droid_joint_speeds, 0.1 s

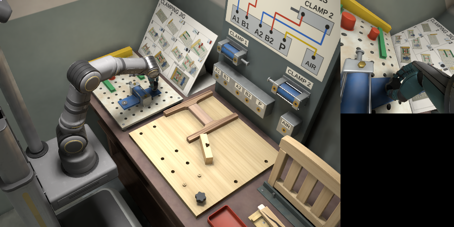R joints 15 14 26 106 28 34 -55, 503 138 75, 0 0 -100, 71 70 0, 29, tips 12 18 104, 18 59 105, 3 60 106. Torso joints 393. Base. Camera -101 -872 1078, 40 58 -71, 82 -57 0

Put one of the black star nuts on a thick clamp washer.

[0.00, 0.00, 0.00, 0.00, 0.00, 0.00, 0.00, 0.81, -0.010, -0.119, 0.034, 0.004, 0.064, 0.020, -0.003, 0.045, 0.015, 0.000, 0.000, 0.000, 0.00]
